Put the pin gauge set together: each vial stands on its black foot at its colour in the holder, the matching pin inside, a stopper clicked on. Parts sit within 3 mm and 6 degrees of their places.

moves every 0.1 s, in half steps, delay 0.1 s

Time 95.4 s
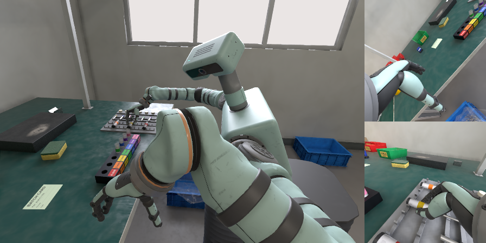C526 R436617483494576436400500509007t513525605i513553606m506537562e531593533 L479575310500600500598500480080t513510603i518411604m503410605e556569272

Rt501513496i503484495m500500497
Rt501515495i503484494
Rt502516495i503484494m500500497
R502486499t501516495m500500497
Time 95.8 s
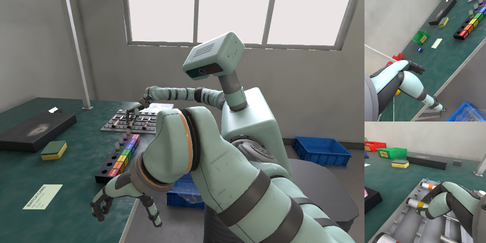C526 R436617483494576436400500509005t513526604i514551605m506537559e531593533 L479575310500600500598500480080t513510603i518411604m503410605e556569272

R503468498
R504446479510492507500m500500497
R505424446526480518500
R505420424538472524500
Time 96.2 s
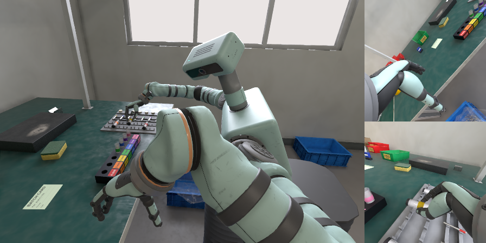C526 R436609480494580440400496504005t512526604i514550605m506537556e530590533 L479575310500600500598500480080t513510603i518411604m503410605e556569272

R507428415543470528500t503516495m500500498
R507438412541468529500
R507446412541468529500
R507454412544468529500m500501499
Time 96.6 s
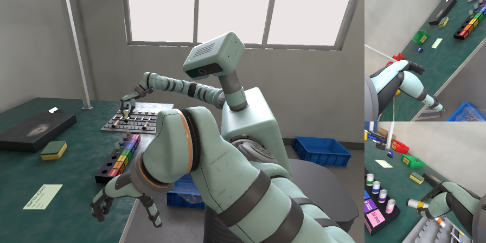C526 R436595462487593467405479477005t512526604i514550605m506537554e520583528 L479575310500600500598500480080t513510603i518411604m503410605e556569272

R509460411544468529500
R510466413541468529500
R510470413541468529500
R508476414543468528500
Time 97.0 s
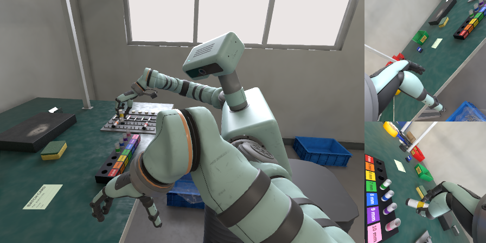C526 R437587443471595494420472447006t513526604i514550605m506538553e507578518 L479575310500600500598500480080t513510603i518411604m503410605e556569272

R511482414543468528500
R511490414543468528500
R510500416541468529500t503516494
R510516416541468529500
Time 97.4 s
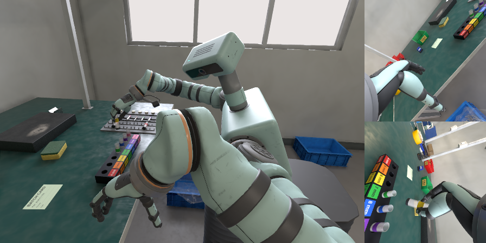C526 R438584424450585516442481421006t513526604i514551605m506538553e495573504 L479575310500600500598500480080t513510603i518411604m503410605e556569272

R511536417544466529500
R510556430536472525500
R508574454524482515500
R505568476513490508500
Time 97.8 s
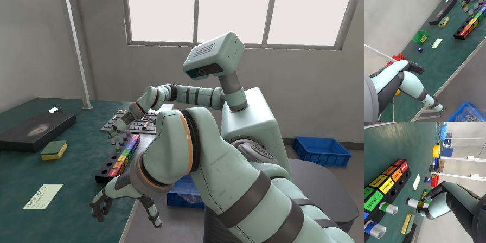C526 R438594408431567526463497407005t513526604i514551605m506538553e488576490 L479575309500600500598500480080t513510603i518411604m503410605e556569272

R504544492504496505500
R504520499
hold
Rt503515495
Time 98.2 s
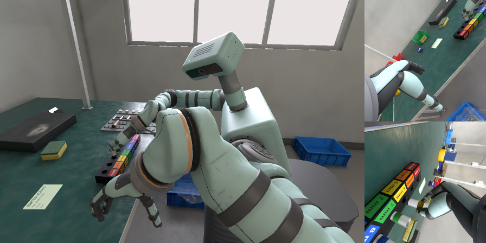C526 R438603406428564526466500406005t513526604i514551605m506538553e488583488 L479575310500600500598500480080t513510603i518411604m503410605e556569272

hold
R501498502
R501500502498500501500
R501504504494500505500
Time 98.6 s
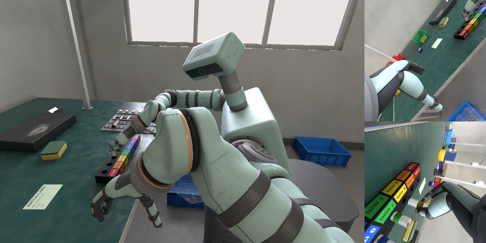C526 R438603405428564526466500406006t515526604i514551605m506538553e488583488 L479575310500600500598500480080t513510603i518411604m503410605e556569272

R501510504494500505500
R501516502497500502500
R503520500
R503524500
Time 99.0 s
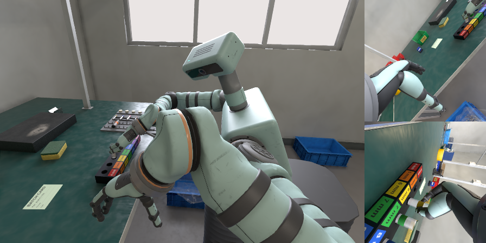C526 R438607406427564524466496406006t515526604i514551605m506538553e488587489 L479575310500600500598500480080t513510603i518411604m503410605e556569272

R503522500
R501516502
R501508502
hold
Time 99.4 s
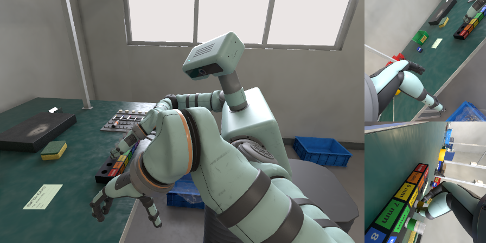C526 R438611406426563524466496406006t515526604i514551605m506538553e489590489 L479575310500600500598500480080t513510603i518411604m503410605e556569272

hold
hold
hold
R502498503
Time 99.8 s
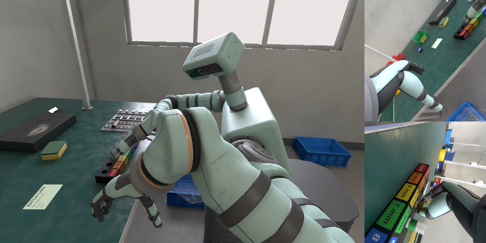C526 R438612406426563524466496406006t515526604i514551605m506538553e489591489 L479575310500600500598500480080t513510603i518411604m503410605e556569272

hold
hold
Rt501512497i501488496
Rt500504499i500496499
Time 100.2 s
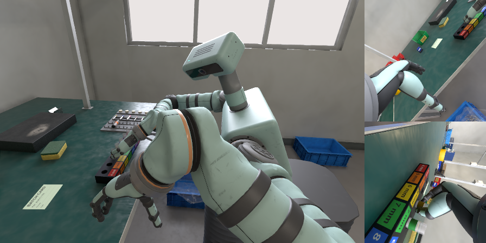C526 R438612406426563524466496406006t515526604i514551605m506538553e489591489 L479575310500600500598500480080t513510603i518411604m503410605e556569272

Rt500499500i500501500
Rt500499500
Rt501498500i501501500
Rt501498500i501502500
Rt500495500i500504500
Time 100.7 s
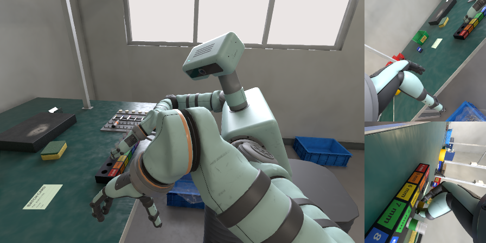C526 R438612406427564524466496406009t514524604i514553606m506538553e489591489 L479575310500600500598500480080t513510603i518411604m503410605e556569272

Rt500497500
Rt499498500i499503500m500499503
Rm500500505
R503494500i499501500
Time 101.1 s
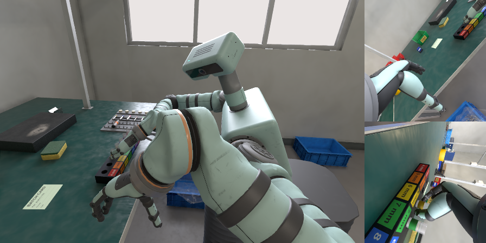C526 R438612406427564524466496406014t514521604i514557606m506537555e489591489 L479575310500600500598500480080t513510603i518411604m503410605e556569272

R506482501t499500500m500500505
R508462504497502500500m499499504
R501434522488508494500m499499504e500460517
R492416546479516486500m500500502
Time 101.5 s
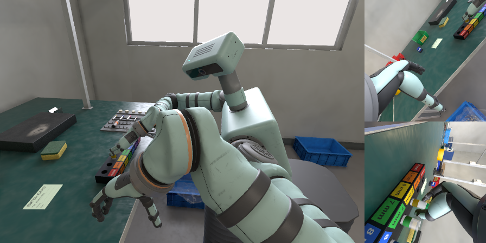C526 R439606407427565524464494407014t513521604i513558606m505537560e489589490 L479575310500600500598500480080t513510603i518411604m503410605e556569272

R483432570469522478500
R476458588460528473500m500500501
R473476595457530472500
R473486595457530472500
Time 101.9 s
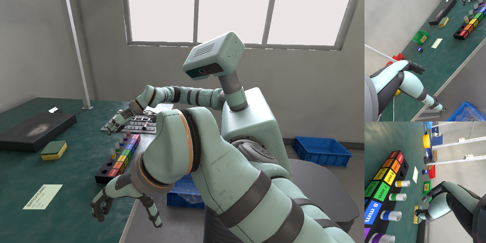C526 R435595423444581516446479418014t513521604i513558606m505537562e493582500 L479575310500600500598500480080t513510603i518411604m503410605e556569272

R472494593459532471500
R473498595459532471500
R473504595460530473500
R473508595460530473500
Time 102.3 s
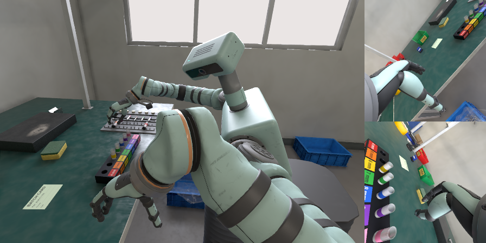C526 R429595445467594495421470446014t513521604i513558606m505536562e504584515 L479575310500600500598500480080t513510603i518411604m503410605e556569272

R473512595459530471500
R473514595457530472500
R475516594458532474500
R475520594460532473500
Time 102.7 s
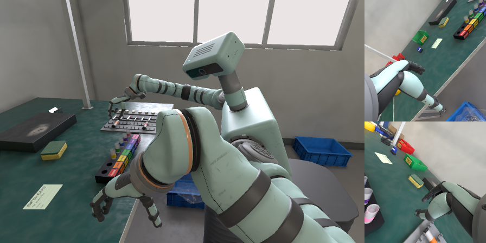C526 R424598463482594472408474472014t513521604i513558606m505536562e510585521 L479575310500600500598500480080t513510603i518411604m503410605e556569272

R474526592460530473500
R476530588460530473500
R479534578464528475500
R482534563469522478500
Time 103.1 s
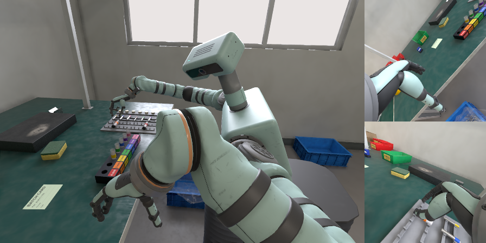C526 R418604482492584446400491500014t513521604i513558606m505536562e514588524 L479575310500600500598500480080t513510603i518411604m503410605e556569272

R489530538480514487500
R495520514491508494500
R500508503
hold
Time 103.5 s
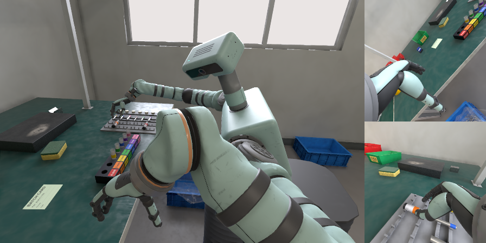C526 R416610489494577436400500510014t513521604i513558606m505536562e514592523 L479575310500600500598500480080t513510603i518411604m503410605e556569272

hold
hold
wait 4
R503506490
R502518483
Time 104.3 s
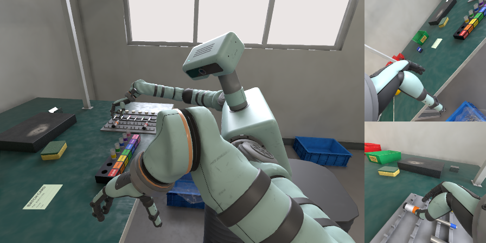C526 R416610488494577436400500510014t513521604i513558606m505536562e514592523 L479575310500600500598500480080t513510603i518411604m503410605e556569272

R501524484
R502522489
R502516493
R503508498
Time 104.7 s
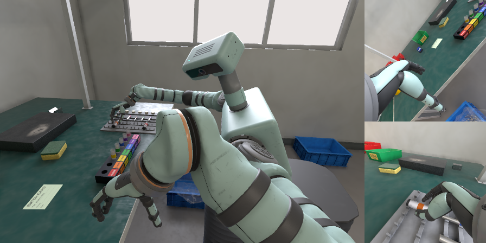C526 R416616485494577436400500510014t513521604i513558606m505536562e514595522 L479575310500600500598500480080t513510603i518411604m503410605e556569272

hold
R503498500
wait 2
Rt500502500i500496500
Rt500505500i500494500
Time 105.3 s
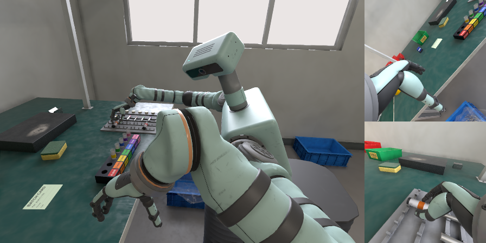C526 R416617485494577436400500510014t513521604i513558606m505536562e514595522 L479575310500600500598500480080t513510603i518411604m503410605e556569272

Ri500494500
Rt499504500i500494500
Rt499504500i500495500
Rt500502499i500495498
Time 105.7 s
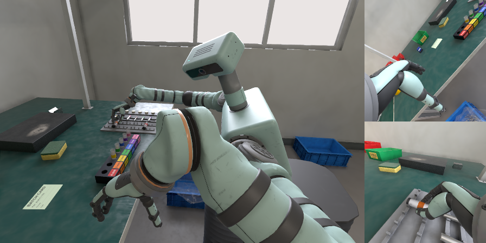C526 R416617485494577436400500510007t513525605i513552606m505536562e514595522 L479575310500600500598500480080t513510603i518411604m503410605e556569272

Rt501509497i502489496m500500498
Rt502514495i503484493m500500497
Rt502515495i503484494
Rt501515495i502484494m500500497
R503494500m500500497
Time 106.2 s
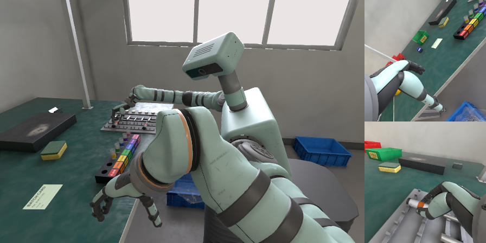C526 R416617485494577436400500510005t513526604i514551605m505537560e514595522 L479575310500600500598500480080t513510603i518411604m503410605e556569272

R503480500
R505462494502498503500m500500497
R511440464513488510500
R517424435527478520500
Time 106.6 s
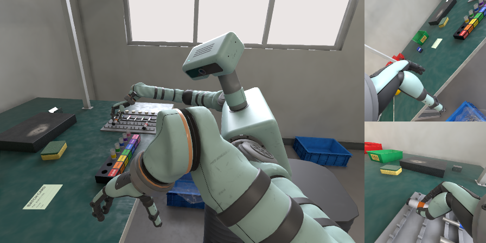C526 R416612483493578438400498508005t513526604i513551605m505537557e514594523 L479575310500600500598500480080t513510603i518411604m503410605e556569272

R522426419536472525500t502515495i503484494m500500498
R526436411538470527500
R526446408538468527500
R526452408539468529500m500501498
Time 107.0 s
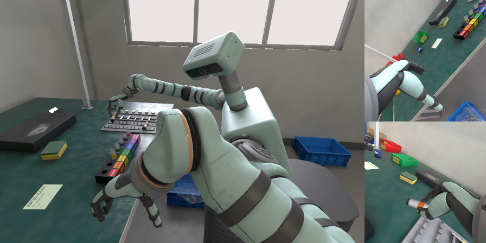C526 R420597466488591459403480484005t513526604i514550605m505537555e511587521 L479575310500600500598500480080t513510603i518411604m503410605e556569272

R526458408539468529500
R526460408538468527500
R528466407538468527500
R528470407539468529500
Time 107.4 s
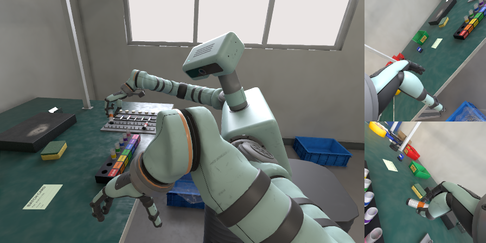C526 R425589446475596484416471454006t513526604i514550605m505538553e504581515 L479575310500600500598500480080t513510603i518411604m503410605e556569272

R528476410539468529500
R528482410538468527500
R528486410538468527500
R529492411539470529500
